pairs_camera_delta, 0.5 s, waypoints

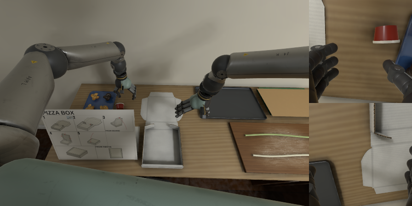R 197 53 681, -10 57 82, -99 -8 -7, 126, tips 0 -82 141, 23 81 143, 0 81 143, -23 81 143. L -180 -48 838, 1 64 77, -100 2 -1, 72, tips 0 46 145, 23 -44 146, 0 -44 146, -23 -44 146. Base. Head 9 54. Camera 748, 0 -58 -82

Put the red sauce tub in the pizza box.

R: position x=+0 y=+0 z=+0 thumb thumb_x=+0 thumb_y=+0 thumb_z=+0 index index_x=+0 index_y=+0 index_z=+0 middle middle_x=+0 middle_y=+0 middle_z=+0 ring ring_x=+0 ring_y=+0 ring_z=+0 | L: position x=-50 y=+29 z=-23 rotation rx=-13.7 ry=-3.0 rz=-5.8 grip=-1 thumb thumb_x=+0 thumb_y=+0 thumb_z=+0 index index_x=+0 index_y=+0 index_z=+0 middle middle_x=+0 middle_y=+0 middle_z=+0 ring ring_x=+0 ring_y=+0 ring_z=+0 | base forward=+0 left=+0 turn_left=+0.0
